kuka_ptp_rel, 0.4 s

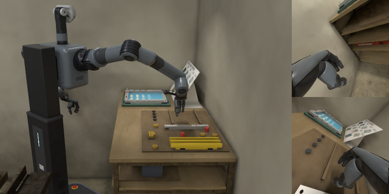R joints 49 112 -86 86 162 -43 -82, 402 -599 967, 0 1 -100, 86 50 1, 44, tips 17 16 123, 26 77 125, 6 77 125, -15 77 120. L joints 22 85 -101 125 -37 -50 124, 291 260 788, 1 0 -100, -100 0 -1, 30, tips 17 -24 124, 26 -70 125, 6 -70 125, -13 -41 66. Torso joints 733. Base. Camera -1003 -1460 1597, 75 59 -31, 62 -78 1

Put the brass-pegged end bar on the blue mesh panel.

R: PTP_REL {A1 -0.98, A2 -3.70, A3 0.05, A4 -9.65, A5 2.06, A6 -7.61, A7 -6.48}
R: GRIP(44.1)
L: PTP_REL {A1 0.02, A2 -0.03, A3 -0.01, A4 0.03, A5 0.07, A6 -0.06, A7 -0.07}
L: GRIP(30.0)
